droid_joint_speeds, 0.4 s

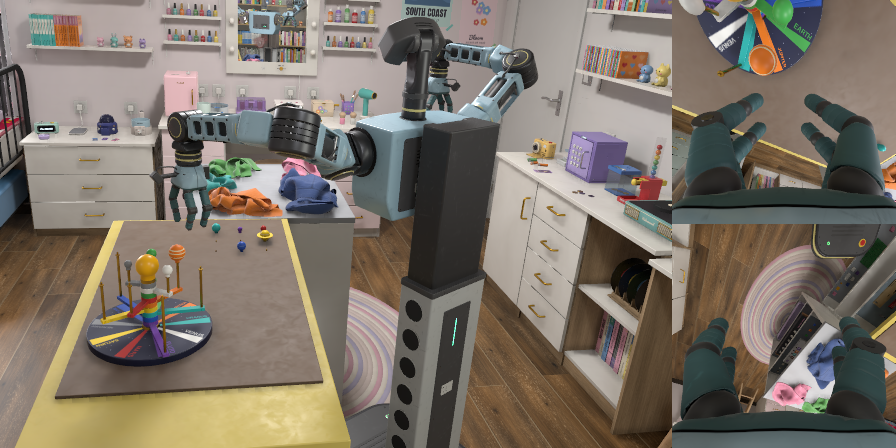R joints 14 130 -8 102 -50 91 94, 353 -443 371, 0 0 -100, 0 100 0, 112, tips 19 -66 131, 19 66 131, -19 66 131, -19 -66 131. L joints 55 132 -60 119 -70 81 -10, 230 536 240, 0 1 -100, 100 -2 0, 42, tips 18 29 131, 19 -29 131, -19 -29 131, -19 28 131. Torso joints 723. Base. Camera -1008 1180 766, 70 -62 -36, -65 -76 5

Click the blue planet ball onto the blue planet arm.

[0.01, 0.00, -0.01, 0.00, 0.00, 0.00, 0.00, 0.00, 0.000, 0.000, 0.000, 0.000, 0.000, 0.000, 0.000, 0.000, 0.000, 0.000, 0.000, 0.000, -0.25, -0.66, 0.26, 0.32, -0.37, -0.09, 0.06, 0.66, 0.000, 0.002, 0.002, 0.000, 0.000, 0.001, 0.000, -0.003, 0.002, 0.000, 0.002, 0.002, 0.000, 0.000, 0.000, 0.000]
